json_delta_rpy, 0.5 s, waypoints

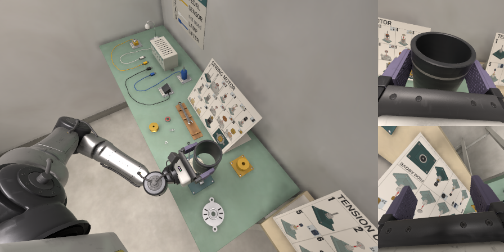R 325 -512 1108, 18 1 -98, -71 69 -13, 94. L 376 152 1144, 96 -27 -1, -27 -96 0, 94. Base. Head 45 61. Camera 206 46 1731, 34 34 -88, 71 -71 0

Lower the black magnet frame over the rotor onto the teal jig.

{"right": {"position": {"x": 0.7, "y": 0.2, "z": 0.2}}, "left": {"position": {"x": -5.6, "y": 38.5, "z": 3.5}, "rotation": {"roll": -0.1, "pitch": -0.8, "yaw": 0.1}, "grip": 0.89}}
